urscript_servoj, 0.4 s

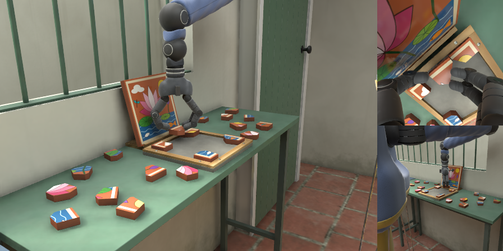R joints 97 54 -114 107 -71 -1 -44, 709 -372 857, 1 1 -100, -100 -10 -1, 43, tips 0 -35 159, 15 30 160, -15 30 160. Torso joints 716. Base. Camera 753 712 1189, -7 -96 -28, -100 8 -2
servoj([1.7015, 0.9408, -1.9836, 1.8688, -1.2458, -0.0221, -0.7608])
rq_move(184)
set_thumb([0.000, -0.035, 0.159])
set_index([0.015, 0.030, 0.160])
set_middle([-0.015, 0.030, 0.160])
set_torso([0.716])
set_base([0.000, 0.000, 0.0000])

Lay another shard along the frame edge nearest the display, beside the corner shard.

servoj([1.6963, 0.9326, -1.9853, 1.8665, -1.2483, -0.0255, -0.7524])
rq_move(209)
set_thumb([0.000, -0.028, 0.156])
set_index([0.015, 0.024, 0.158])
set_middle([-0.015, 0.025, 0.158])
